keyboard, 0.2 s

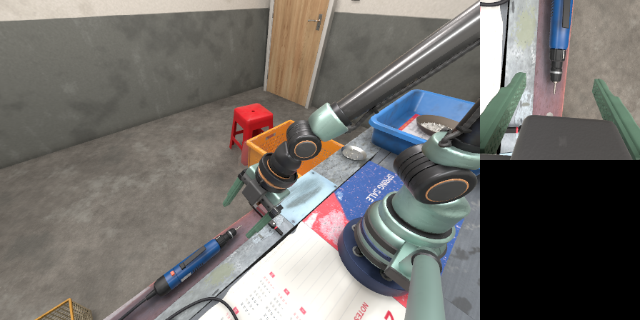R -2 380 250, -41 91 3, -62 -31 73, 75. Camera 1256, 0 65 76, 100 0 0

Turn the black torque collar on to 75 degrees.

esc
